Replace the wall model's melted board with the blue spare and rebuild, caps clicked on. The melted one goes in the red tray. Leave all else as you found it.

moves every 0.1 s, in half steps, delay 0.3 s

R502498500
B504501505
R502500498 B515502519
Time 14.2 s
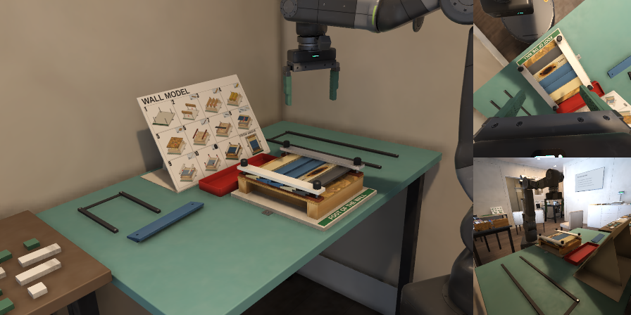C521 R541564522500600500404500472110e602501453

B529504537
B541506551
B547508560
B549509562
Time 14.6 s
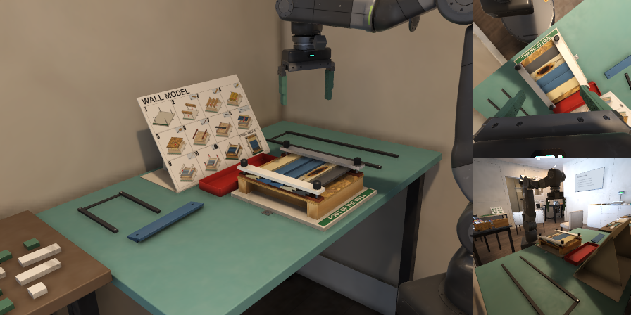C521 R538564522500600500405500469110e600501455

B545508557
B536506547
B524504532
R504496496 B511502514
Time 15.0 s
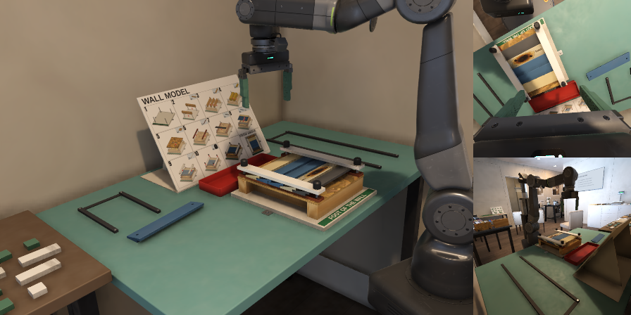C521 R509564524500600500412500452110e586501467

hold
hold
hold
hold
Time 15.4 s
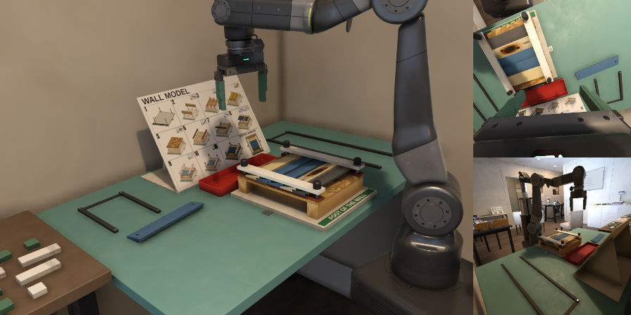C521 R498564522500600500416500445110e577501473

hold
hold
hold
hold
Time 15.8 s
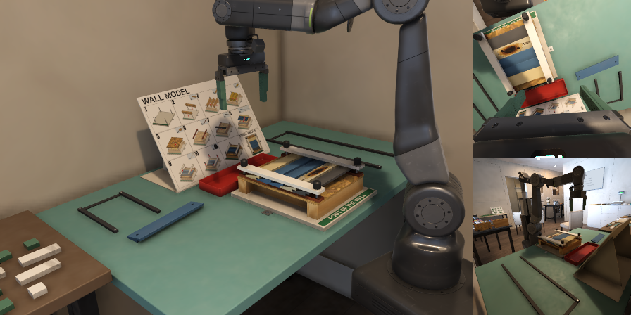C521 R498564522500600500416500445110e577501473

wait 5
R504498500
hold
hold
hold
R502490502500494500460
R502480506500486500460
R499478512500478500460
R499482516500470500460
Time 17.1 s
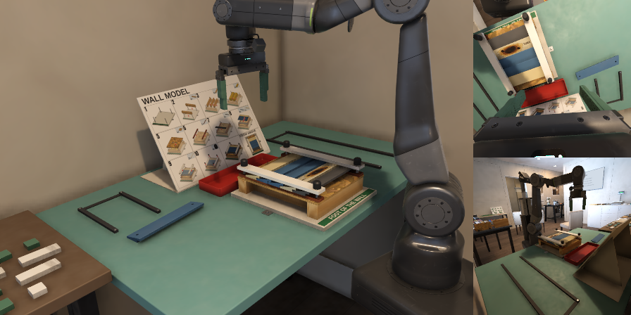C521 R498564522500600500416500445110e577501473

R497488516500466500460
R499492516500464500500
R499498518500464500500
R499502518500466500500
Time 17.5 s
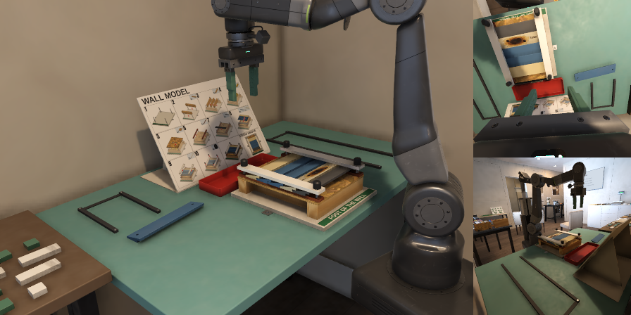C521 R498560525500600500428500430051e576502474

R499508518500466500500
R499514516500466502500
R499532512500474502500
R499552508500482500500
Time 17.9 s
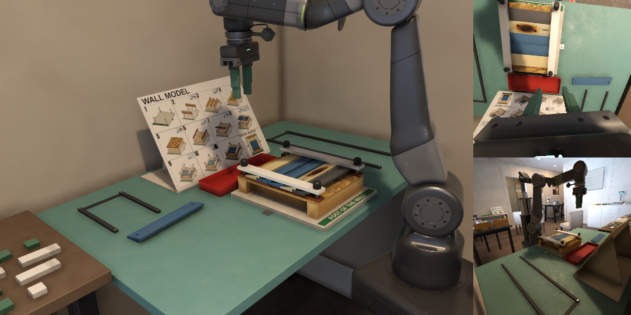C521 R497560529500600500449500414040e573502476

R502576506
R502592502
R502600500502500500500
R502600498
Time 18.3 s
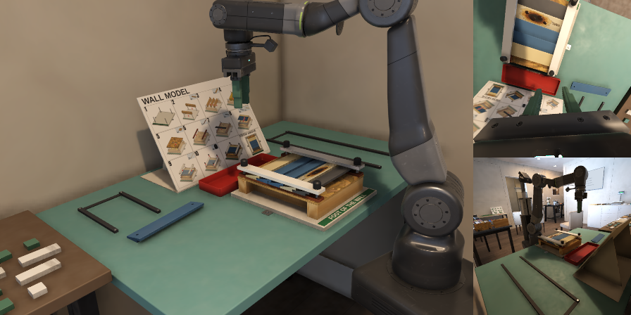C521 R497569532500600499466500406040e572503478

R502598498
R502592498
R502578500
R502560500
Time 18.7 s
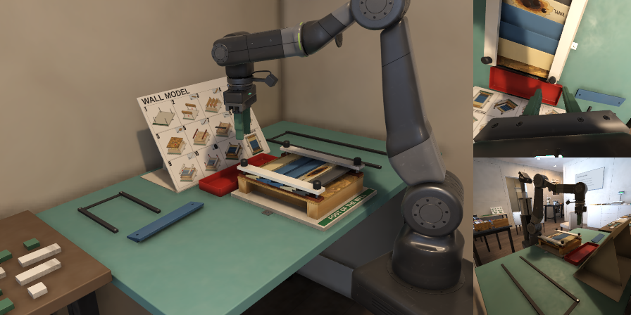C521 R497591532500600500466500406040e568504479

R502536500
R502518498500500502460
R502508498
R502502500500500500500
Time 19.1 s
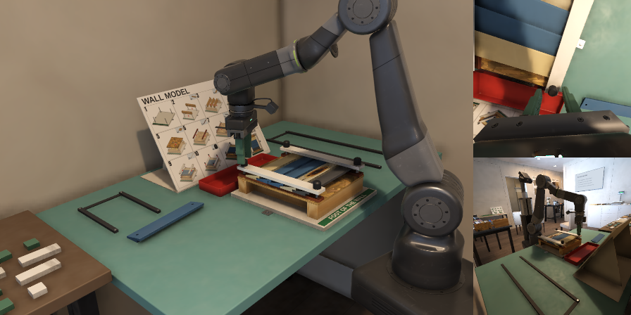C521 R497607532500600500466500406040e563506482

R502500500
hold
hold
hold
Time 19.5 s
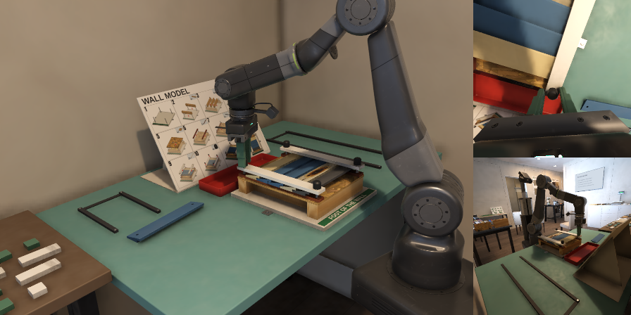C521 R496608532500600500466500406020e562507482

hold
R504488500
R502476500
R497460492
R489456481
R478472464
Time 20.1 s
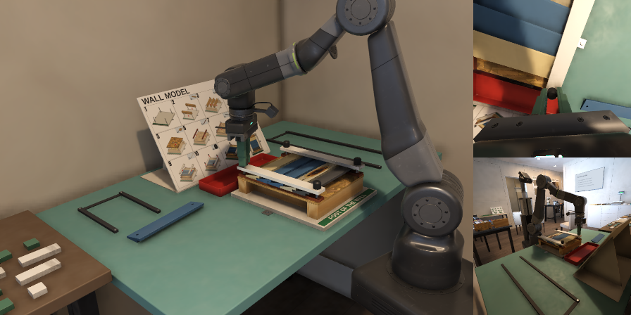C521 R496607532500600500466500406018e562507482

R467500450
R458532439
R453556432
R451566430
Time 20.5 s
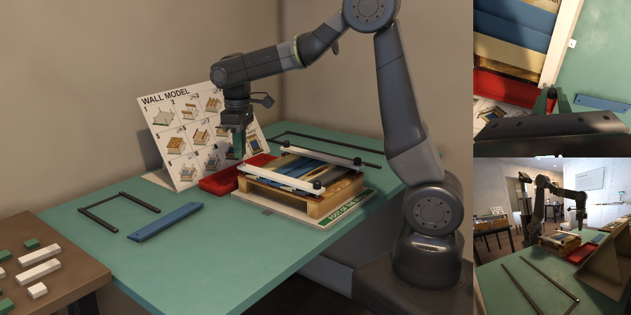C521 R494600528500600500466500406018e564505479

R451568428
R451566428
R455564433
R464558445
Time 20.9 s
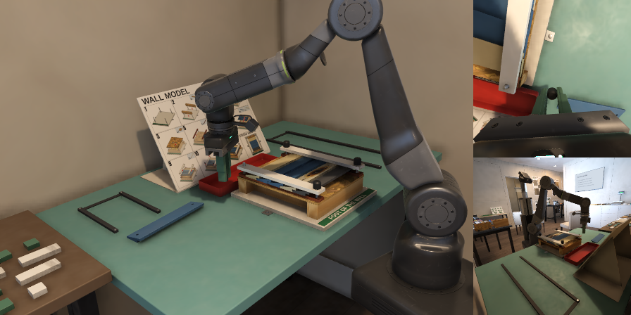C521 R482613512501600500466501406018e556508476

R475548460
R487534479
R497520492500500502522
R502510498
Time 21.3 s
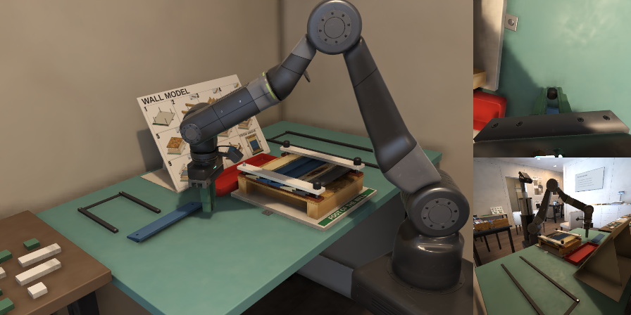C521 R473626499500600500466501406018e545514472

R502502500
hold
hold
hold
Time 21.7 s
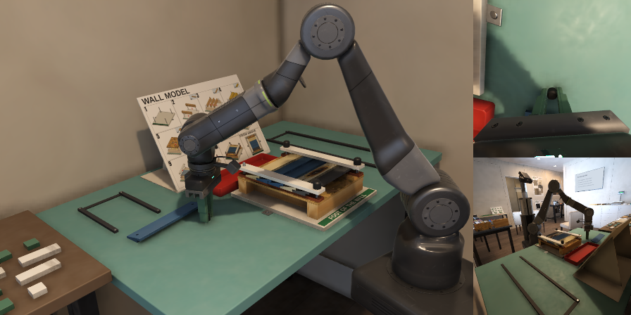C521 R472631497500600500466500406029e541516472

hold
R502486500
R506472500
R524462498
R548458495
R575456493
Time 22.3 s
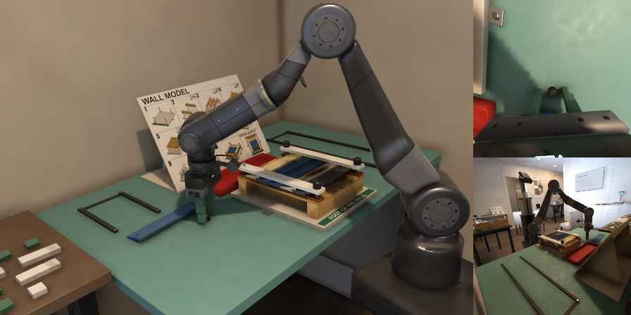C521 R472629497500600500466500406040e542515472

R591456494
R599458493
R601460493
R601460493
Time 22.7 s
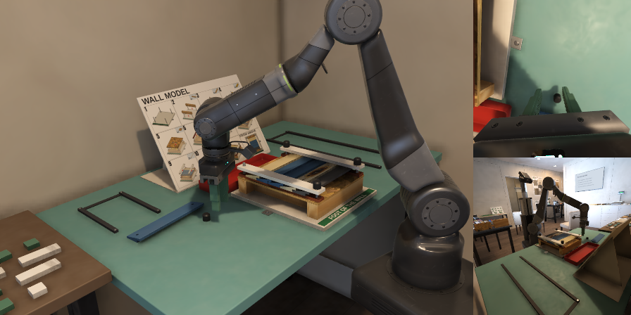C521 R484620496499600500466500406040e553509470

R601460493
R601460491
R601460491
R599460493
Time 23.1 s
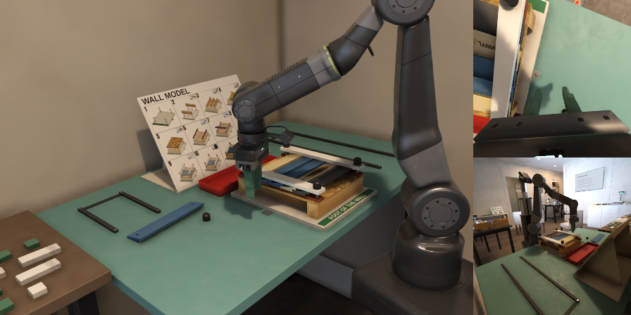C521 R505611494499600500466500406040e574501468

R595464493
R585478494
R571494495
R548518497
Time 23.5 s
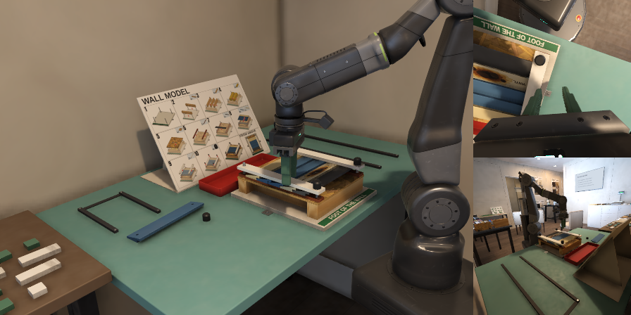C521 R524604492499600500466500406040e599499464

R528536498
R512534499
R504520500500500498460
R500510502
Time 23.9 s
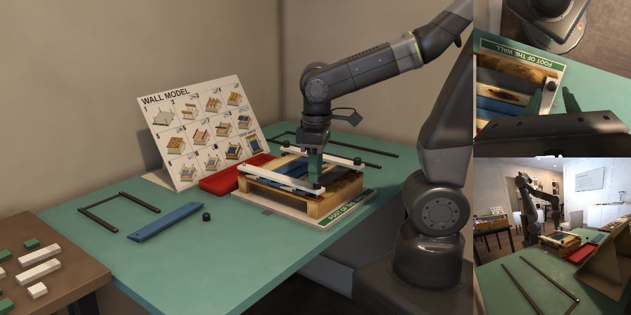C521 R540604491499600500466500406040e615500462

hold
R500502500
hold
hold
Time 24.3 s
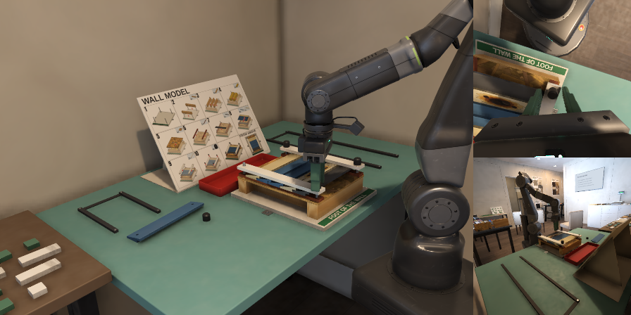C521 R541608491500600500466500406040e613500462

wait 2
R502490502
R500478500
R494462494
R487458485
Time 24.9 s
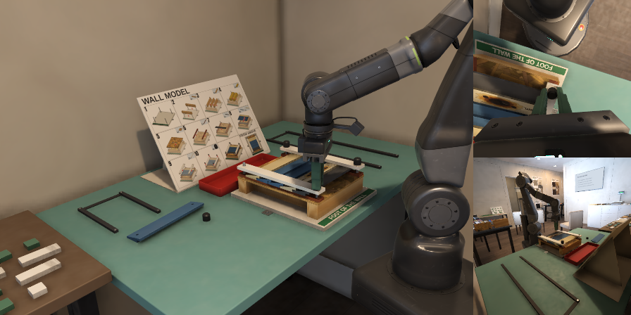C521 R541608491500600500466500406018e613500462

R472474470
R459500455
R450532446
R444556440
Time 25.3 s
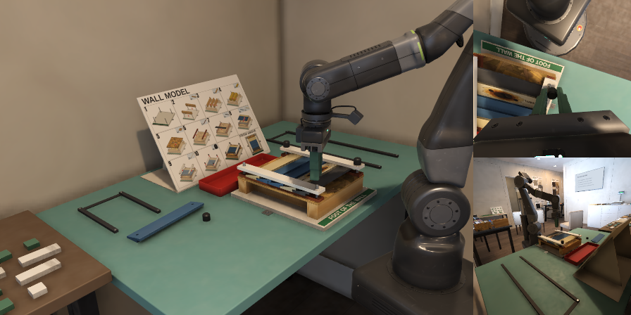C521 R539601489500600501466501406018e617500462

R442568436
R442570436
R442570436
R444568440
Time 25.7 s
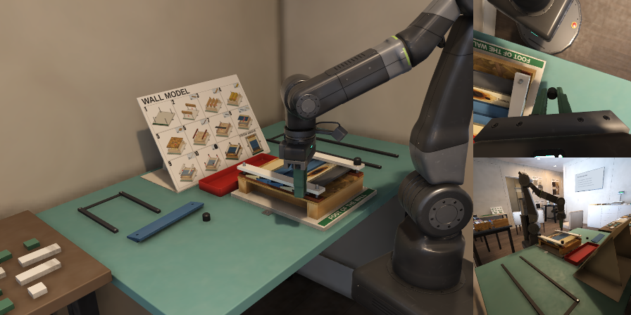C521 R529607478501600501466501406018e606499465

R455560451
R468550464
R483536481
R494522496500500502522
